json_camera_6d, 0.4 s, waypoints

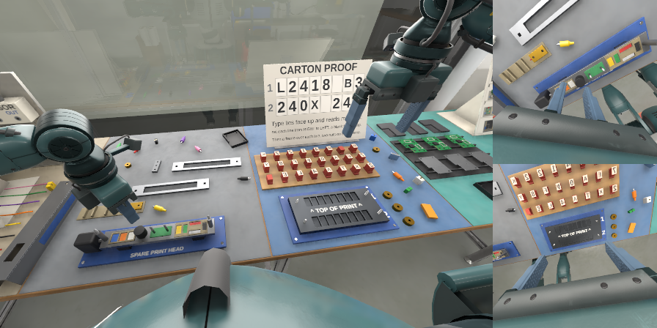R 264 -74 392, 0 71 71, 99 -10 10, 110. L -263 107 428, 0 71 70, 80 43 -43, 32. Base. Head -8 45. Camera 1300, 0 -71 -71
{"right": {"position": [0.264, -0.074, 0.392], "rotation": [-0.139, -0.700, 0.700, 0.990, -0.098, 0.098], "gripper": 0.110}, "left": {"position": [-0.263, 0.107, 0.428], "rotation": [0.602, -0.559, 0.570, 0.798, 0.426, -0.426], "gripper": 0.032}, "base": [0.000, 0.000, 0.000], "head": [-0.141, 0.785]}

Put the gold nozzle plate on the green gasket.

{"right": {"position": [0.263, -0.074, 0.392], "rotation": [-0.139, -0.700, 0.701, 0.990, -0.098, 0.098], "gripper": 0.110}, "left": {"position": [-0.283, 0.093, 0.460], "rotation": [-0.113, -0.699, 0.706, 0.994, -0.074, 0.086], "gripper": 0.032}, "base": [0.000, 0.000, 0.000], "head": [-0.140, 0.785]}
